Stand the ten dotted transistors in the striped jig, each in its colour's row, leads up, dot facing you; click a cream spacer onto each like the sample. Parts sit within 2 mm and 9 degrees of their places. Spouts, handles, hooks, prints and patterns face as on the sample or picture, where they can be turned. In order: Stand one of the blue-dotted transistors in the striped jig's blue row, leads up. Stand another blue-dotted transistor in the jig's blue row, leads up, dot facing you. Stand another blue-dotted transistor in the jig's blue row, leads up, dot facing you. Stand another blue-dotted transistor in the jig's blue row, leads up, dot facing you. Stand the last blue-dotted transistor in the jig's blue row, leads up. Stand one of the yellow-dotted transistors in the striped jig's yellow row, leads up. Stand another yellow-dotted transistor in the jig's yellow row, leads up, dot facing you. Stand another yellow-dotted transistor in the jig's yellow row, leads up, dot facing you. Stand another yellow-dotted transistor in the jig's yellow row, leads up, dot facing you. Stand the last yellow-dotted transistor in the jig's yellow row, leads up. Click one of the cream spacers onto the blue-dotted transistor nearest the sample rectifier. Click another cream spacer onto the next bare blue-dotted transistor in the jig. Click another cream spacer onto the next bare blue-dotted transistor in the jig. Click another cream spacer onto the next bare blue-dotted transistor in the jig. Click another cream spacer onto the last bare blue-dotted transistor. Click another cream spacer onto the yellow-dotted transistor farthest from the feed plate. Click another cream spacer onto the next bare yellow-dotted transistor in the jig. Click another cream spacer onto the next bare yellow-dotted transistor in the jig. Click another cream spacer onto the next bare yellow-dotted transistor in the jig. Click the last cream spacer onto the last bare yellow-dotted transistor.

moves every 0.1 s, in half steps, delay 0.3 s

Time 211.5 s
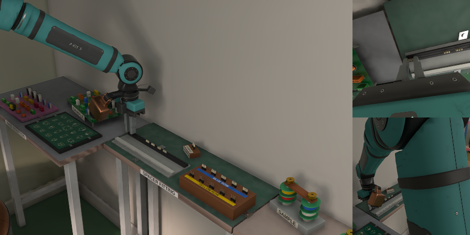C528 R459688578500600499568499427014

R568460406
R573466399
R574472395
R574476393
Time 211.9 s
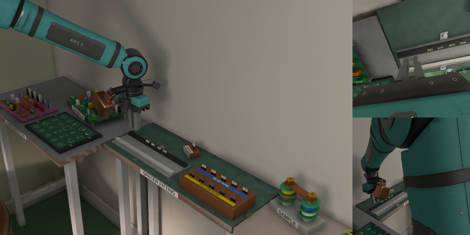C528 R465681570500600500568500427014

R576480392
R576482394
R576486392
R576488392
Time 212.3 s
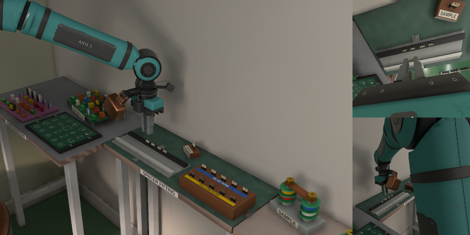C528 R477676554500600500568500427014

R576490392
R576492394
R576494394
R576496392
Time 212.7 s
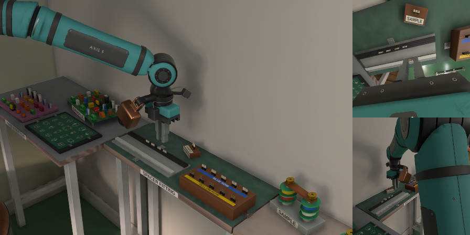C528 R490674537500600500568500427014

R576496392
R576496392
R576498392
R576498394
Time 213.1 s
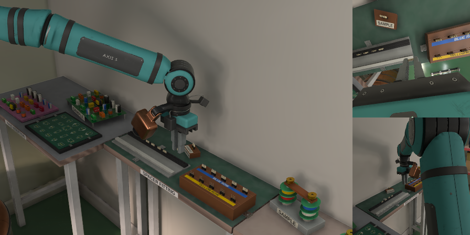C528 R502673520500600500568500427014

R576498394
R576498394
R574496395
R574498395
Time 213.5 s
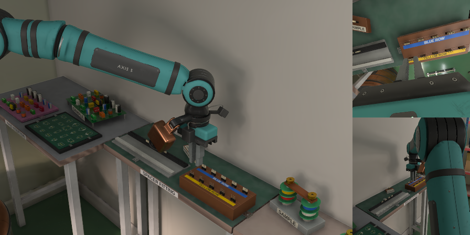C528 R515673503500600500568500427014

R566502406
R557508420
R539512444
R526512463
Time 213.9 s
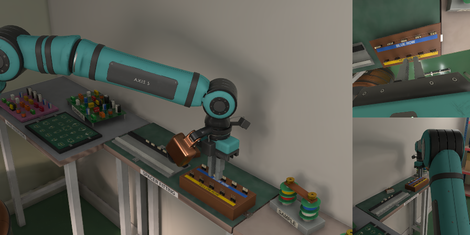C528 R527673486500600500568500427014

R513508481
R505504493
hold
hold
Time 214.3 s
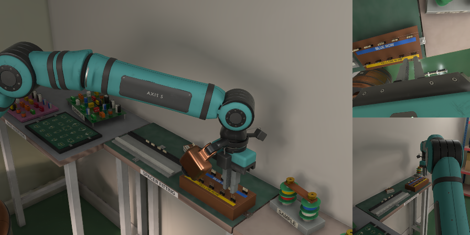C528 R535675475500600500568500427014

hold
hold
hold
R499496504
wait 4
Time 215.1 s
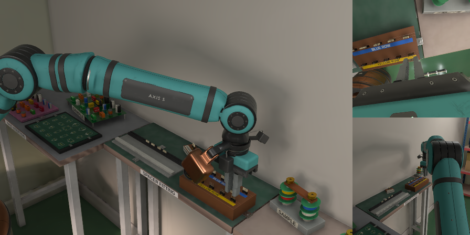C528 R536676474500600499568499427014

R498500500
R500504502
R500510502
R500510502
R500508502
R498506500
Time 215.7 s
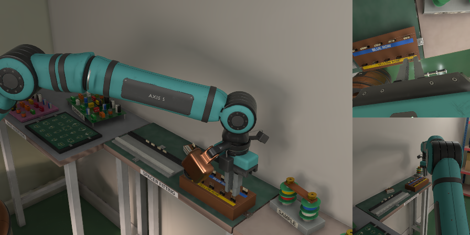C528 R536676475500600499568499427014

R496504499
R496504499
R498502500
R501504504
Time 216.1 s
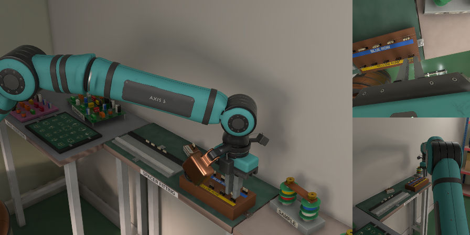C528 R536678475500600499568499427014

R503508504
R503510506
R501512504
R500514502
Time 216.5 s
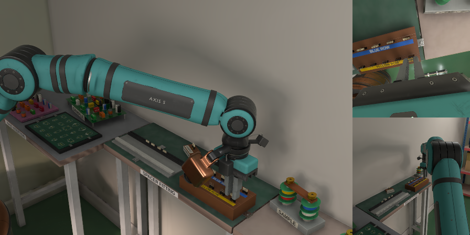C528 R536679475500600499568499427014

R498512502
hold
R498510502
hold
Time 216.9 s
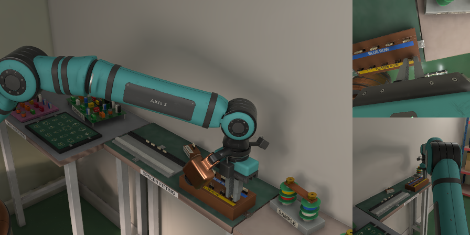C528 R536681475500600499568499427014

hold
R498502500499498504500
R496494501497500507500
R496496501
R496500501498500502500
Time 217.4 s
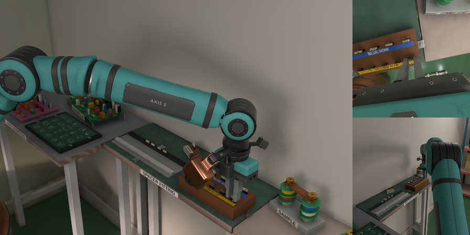C528 R536681475501600499568499427014

hold
hold
hold
R498496500500500500500
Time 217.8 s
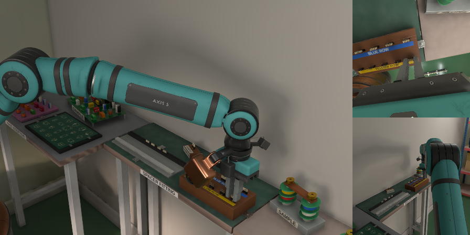C528 R536681475498600498568500427014

hold
hold
hold
R498496500500500500510
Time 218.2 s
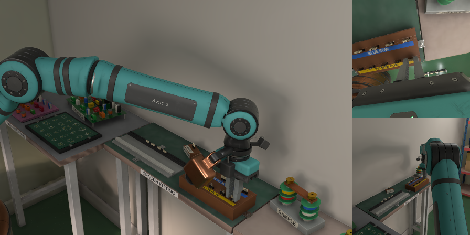C528 R536681475498600498568500427014

R498496502500500500508
hold
hold
R498494500
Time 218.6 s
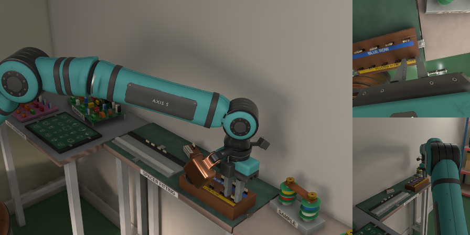C528 R536681475498600498568500427023

R498486500
R496472503
R492450510
R481440528
R460450558
